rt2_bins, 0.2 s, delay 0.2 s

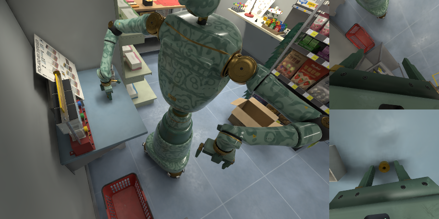R 282 -462 779, 0 0 -100, 34 94 0, 54. L 295 357 1025, 0 -1 -100, -34 94 -1, 110. Base. Camera 679 347 1680, -52 -37 -77, -68 73 10

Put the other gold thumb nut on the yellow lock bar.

0 128 128 128 128 128 128 222 128 128 128 128 128 128 0 128 128 128
